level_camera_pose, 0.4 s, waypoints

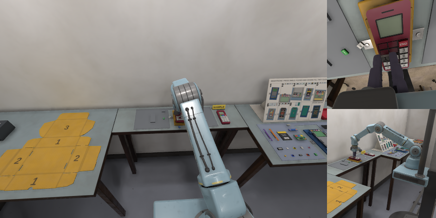R 91 675 691, 0 100 0, 100 0 4, 13. Camera 1536, 0 68 73, 100 0 0
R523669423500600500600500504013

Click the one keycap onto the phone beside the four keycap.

R522670423500600500600500504007
